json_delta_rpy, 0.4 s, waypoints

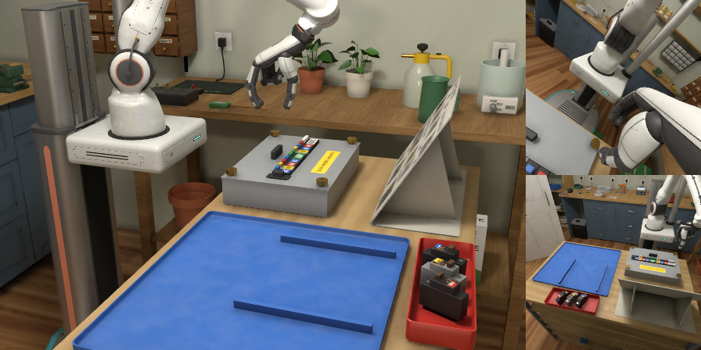R 401 167 175, 0 1 -100, -100 -3 0, 62, tips 21 25 177, 33 108 178, 9 108 178, -14 57 94, -30 56 83. Base. Camera 950 -1407 599, -32 87 -36, 94 34 -2

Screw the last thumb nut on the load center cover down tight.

{"arm": {"position": {"x": -20.9, "y": 0.5, "z": 68.2}, "rotation": {"roll": -0.5, "pitch": 0.2, "yaw": 0.0}, "grip": 0.84, "thumb": {"thumb_x": -0.2, "thumb_y": -29.0, "thumb_z": 0.1}, "index": {"index_x": 0.0, "index_y": 28.4, "index_z": 0.1}, "middle": {"middle_x": 0.0, "middle_y": 29.0, "middle_z": 0.0}, "ring": {"ring_x": -0.1, "ring_y": -0.2, "ring_z": -0.2}, "little": {"little_x": 0.0, "little_y": -1.0, "little_z": 2.0}}}
